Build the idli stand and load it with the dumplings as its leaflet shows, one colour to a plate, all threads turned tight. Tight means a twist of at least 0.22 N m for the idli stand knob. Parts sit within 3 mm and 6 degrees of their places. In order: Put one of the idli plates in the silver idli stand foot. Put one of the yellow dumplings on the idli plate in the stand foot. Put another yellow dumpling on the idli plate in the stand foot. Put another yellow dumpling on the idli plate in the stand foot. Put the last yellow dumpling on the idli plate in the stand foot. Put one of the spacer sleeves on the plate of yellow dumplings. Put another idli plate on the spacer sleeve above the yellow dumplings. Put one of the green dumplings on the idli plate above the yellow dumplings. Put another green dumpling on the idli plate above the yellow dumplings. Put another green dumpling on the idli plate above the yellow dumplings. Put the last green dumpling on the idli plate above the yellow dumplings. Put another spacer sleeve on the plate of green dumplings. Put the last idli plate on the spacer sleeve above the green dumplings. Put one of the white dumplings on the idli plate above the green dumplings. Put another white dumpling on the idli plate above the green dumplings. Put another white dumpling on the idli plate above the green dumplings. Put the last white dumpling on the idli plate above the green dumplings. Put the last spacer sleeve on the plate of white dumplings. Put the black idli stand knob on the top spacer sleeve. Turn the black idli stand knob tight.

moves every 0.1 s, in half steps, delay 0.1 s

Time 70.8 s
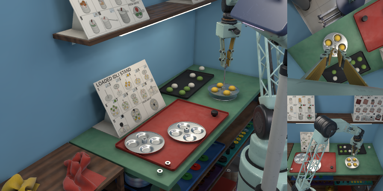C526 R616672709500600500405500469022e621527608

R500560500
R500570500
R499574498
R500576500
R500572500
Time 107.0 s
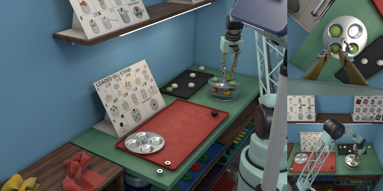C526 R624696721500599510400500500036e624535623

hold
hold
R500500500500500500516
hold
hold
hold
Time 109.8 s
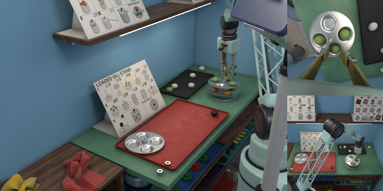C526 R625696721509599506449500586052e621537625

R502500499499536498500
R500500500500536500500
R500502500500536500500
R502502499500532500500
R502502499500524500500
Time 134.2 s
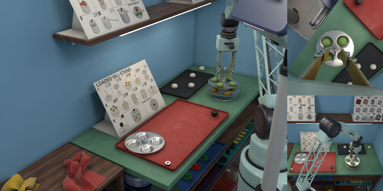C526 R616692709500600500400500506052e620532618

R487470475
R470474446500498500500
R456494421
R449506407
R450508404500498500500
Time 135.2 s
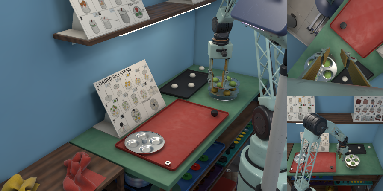C526 R596691673501600502400501504052e612520593

R428510420
R424512424495498503500
R420512426
R418510430496498504500
R418510430
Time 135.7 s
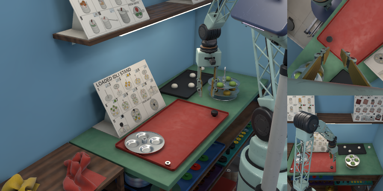C526 R576694652502600502400502502052e603517582

R418512430496498504500
R418512430496498504500
R418512430496496504500
R417510428
R415512429
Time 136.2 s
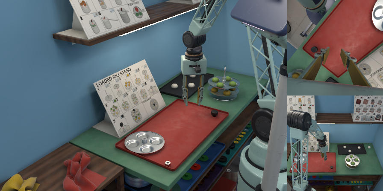C526 R555696633502600502400502500052e594517575

R418512430496498504500
R418512430
R417510428
R417510428495498507500
R418512430
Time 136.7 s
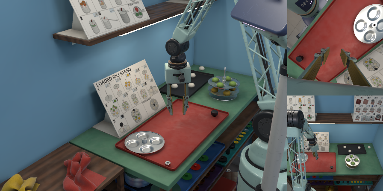C526 R533699614503600502400503498052e582518568

R416512430496498504500
R415512429
R415512429496496504500
R418510430
R418512430
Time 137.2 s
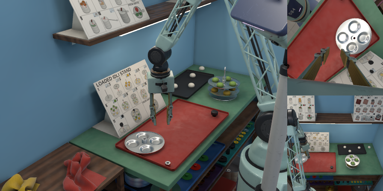C526 R512702595502600502400502496052e569520562

R421514432
R435516446496498504500
R453518461
R475514481
R490510494
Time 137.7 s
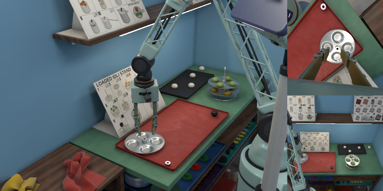C526 R494706580502600502400502495052e557524556

hold
hold
hold
R498514501
R498526501
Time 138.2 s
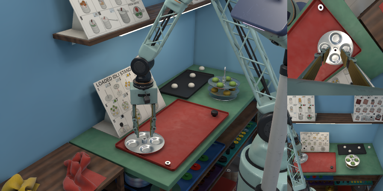C526 R493707579500600500400500495052e556525556

R497534499
R499528498
R499520498
R498510501
R500504500
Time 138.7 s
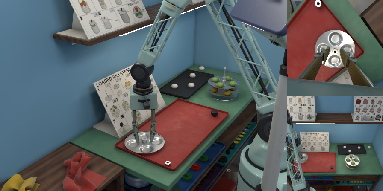C526 R493714579500600500400500495052e550528558

R500502500
hold
hold
R500500500500500500460
R500500500500500500460
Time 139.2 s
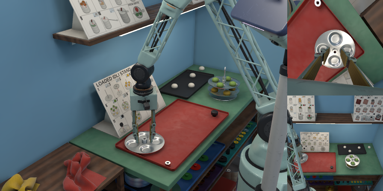C526 R492715579500600500400500495052e549528559

R500500500500500500460
R500500500500500500460
R500500500500500500468
hold
hold
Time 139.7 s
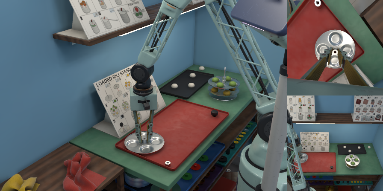C526 R492715579500600500400500495025e549529559

hold
R505478506
R515456517
R539446538
R557454561
R571460574499500498500
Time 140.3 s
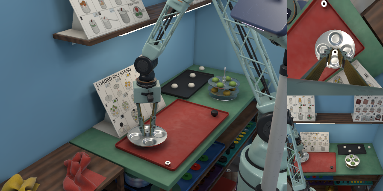C526 R498706584499600500400499495025e558524559

R573462578
R574464577
R574464577
R574466577
R574466577
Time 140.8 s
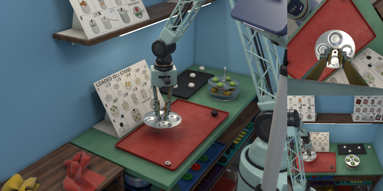C526 R517696605498600498400498495025e576518564

R573464578
R573464578
R575466579
R575464579
R574464579
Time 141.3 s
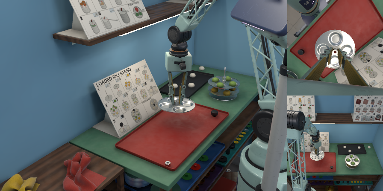C526 R537687625498600498400498495025e591515567

R573466578
R573466578
R574464577
R574464579
R574466579
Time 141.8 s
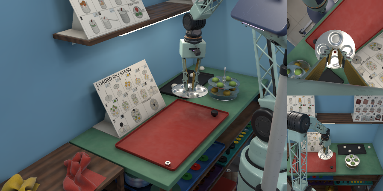C526 R556677646498600499400498495025e601514570

R574466579
R574464579
R574466579
R575470579
R575476579
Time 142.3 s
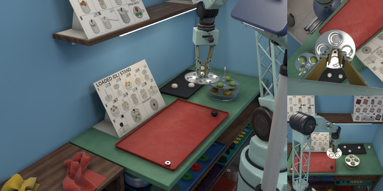C526 R576668666498600499400498494025e608515576

R576480580
R575486583
R576488585
R578494584
R578500584
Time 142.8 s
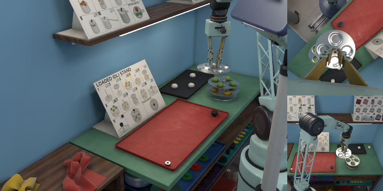C526 R596663688498600499400498494025e614518587

R577502582
R574504579
R560508566
R542514548
R522512525
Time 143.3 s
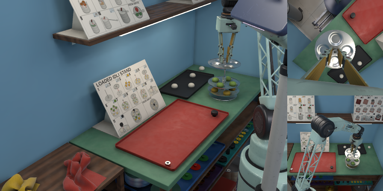C526 R614664707498600498400498495025e620524603

R507508510
hold
R498502501
hold
hold
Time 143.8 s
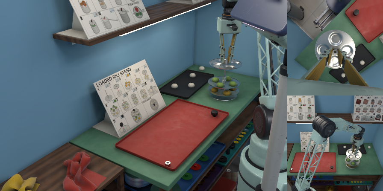C526 R616666709500600500400500495025e621525605

R499510498498502501500
R501520497
R502526499
R500528500
R500542500
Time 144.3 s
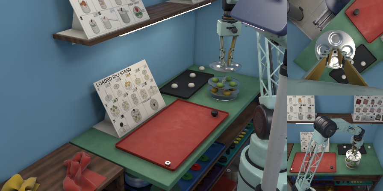C526 R616670709500600499400500495025e621526607

R500556500
R500558500
R500546500
R500528500
R500512500
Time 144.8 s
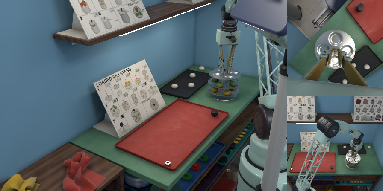C526 R616683709500600499400500495025e621529613

R500502500
hold
hold
R500500500500500500527
hold
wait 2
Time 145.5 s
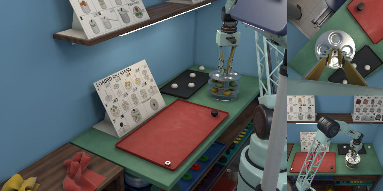C526 R616684709500600499400500495026e620530614

hold
hold
hold
hold
R502482513
R505466529502498499500
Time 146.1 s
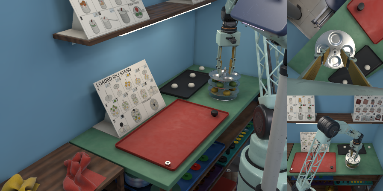C526 R616684709500600499400500495052e620530614

R511470562503496501500
R513490592504494500500
R504510610504492500500
R482520603506490499500
R453536584507488501500
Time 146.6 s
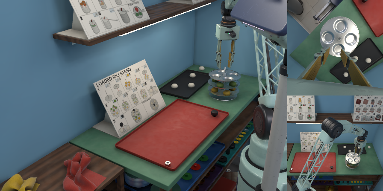C526 R618679726499600501400500491052e621536623

R425548560509490500500
R409554537511492499500
R401554516509492500500
R399554508508492503500
R398554507508492503500
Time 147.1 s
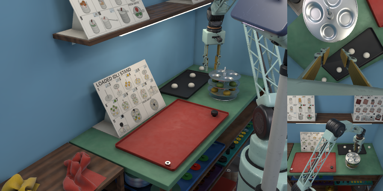C526 R599691741500600505402501483052e611546636

R402554505508492503500
R406554505506492504500
R424548505504494504500
R446540505504496503500
R472526503504498503500
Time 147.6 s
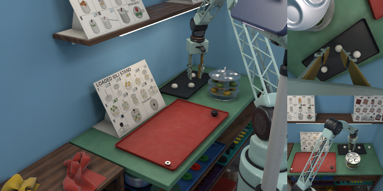C526 R575705742499600509403501476052e598552641

R489512501
R499506498
hold
hold
hold
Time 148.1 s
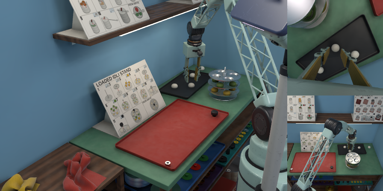C526 R571709742498599510403500476052e596554642

R500512500
R500526500
R500534500
R499530498
R500520500
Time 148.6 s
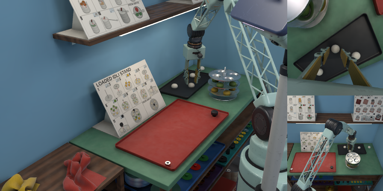C526 R571713742498599510403500475052e596556644

R500510500
hold
hold
hold
R500500500500500500483
hold
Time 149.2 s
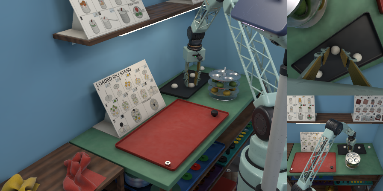C526 R571716742498599510403500475052e596557645

hold
hold
hold
hold
hold
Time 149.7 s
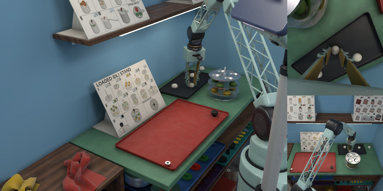C526 R571716742498599510403500475037e596557645

hold
R504478500
R513454498
R537432493500502500500
R561430492
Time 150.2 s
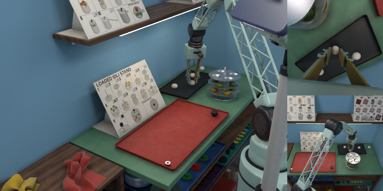C526 R573710742498599510403500476036e597555643

R578428490498504501500
R581430488498504501500
R583432487497504499500
R583434487499504498500
R584436485
